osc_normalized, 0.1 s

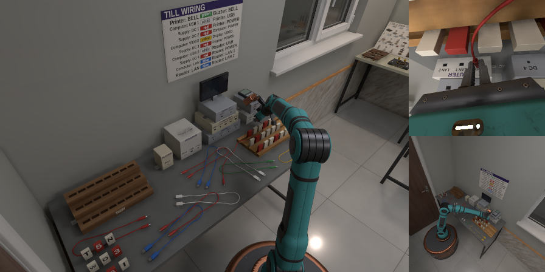R 812 -274 860, 56 5 -83, -33 93 -16, 11. Camera -261 519 1807, 71 -29 -64, -38 -93 0

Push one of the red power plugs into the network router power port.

[0.003, 0.002, -0.002, -0.001, 0.001, -0.004, 1.00]
